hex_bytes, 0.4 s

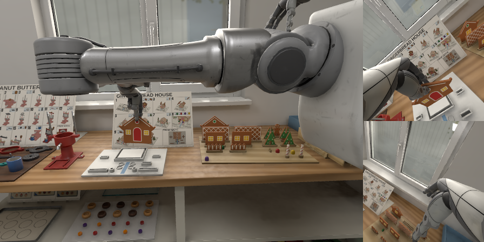R 386 -114 921, -30 94 13, -20 -19 96, 104, tips 9 -10 133, 25 112 135, 7 113 135, -11 113 131. L -194 229 877, -3 100 6, -3 5 -100, 2, tips 17 -41 134, 26 -60 136, 7 -60 135, -11 -47 60. Base. Camera 1281, -1 27 96, 100 2 0

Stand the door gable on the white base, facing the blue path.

8008008008008008000008008008008008008008008008008008008006378F79FE80D7E87EDFFF800800800800800800800800800800800800800800800
